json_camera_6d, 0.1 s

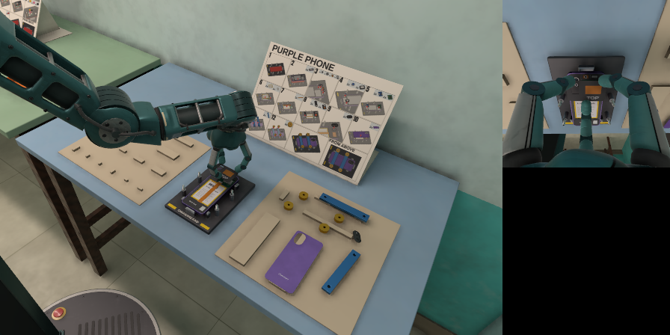R -68 -2 960, -6 73 68, 43 63 -65, 45, tips 0 -29 152, 27 15 152, -29 16 152. Base. Camera 719, 6 -73 -68
{"arm": {"position": [-0.068, -0.002, 0.960], "rotation": [0.902, -0.255, 0.348, 0.428, 0.633, -0.645], "gripper": 0.045, "thumb": [0.000, -0.029, 0.152], "index": [0.027, 0.015, 0.152], "middle": [-0.029, 0.016, 0.152]}, "base": [0.000, 0.000, 0.000]}

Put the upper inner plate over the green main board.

{"arm": {"position": [-0.069, 0.003, 0.968], "rotation": [0.898, -0.254, 0.360, 0.436, 0.632, -0.641], "gripper": 0.031, "thumb": [0.000, -0.026, 0.152], "index": [0.023, 0.013, 0.151], "middle": [-0.023, 0.013, 0.150]}, "base": [0.000, 0.000, 0.000]}
